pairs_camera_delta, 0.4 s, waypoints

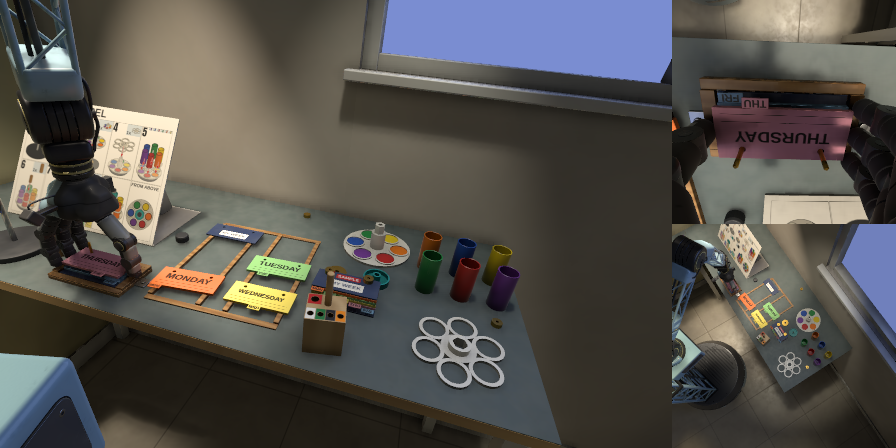R -472 67 685, -10 87 49, -96 -21 19, 129, tips 0 -79 175, 30 73 178, 0 74 178, -30 73 178. Camera 1268, 9 -87 -48

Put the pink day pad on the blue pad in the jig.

position x=+0 y=+0 z=+0 rotation rx=-0.2 ry=-0.4 rz=-0.5 grip=+9 thumb thumb_x=+0 thumb_y=-5 thumb_z=+0 index index_x=+0 index_y=+6 index_z=+0 middle middle_x=+0 middle_y=+5 middle_z=+0 ring ring_x=+0 ring_y=+5 ring_z=+0
